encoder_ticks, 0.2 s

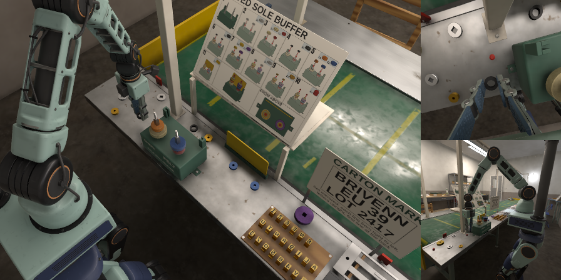R joints -26 41 6 113 -9 26 39, 415 233 82, 1 0 -100, 1 -100 0, 27. Torso joints 398. Base. Camera 36 -508 1060, 40 41 -82, 72 -70 0
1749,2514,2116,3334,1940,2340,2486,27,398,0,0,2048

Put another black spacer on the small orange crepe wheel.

1789,2426,2139,3362,1957,2408,2451,17,398,0,0,2048
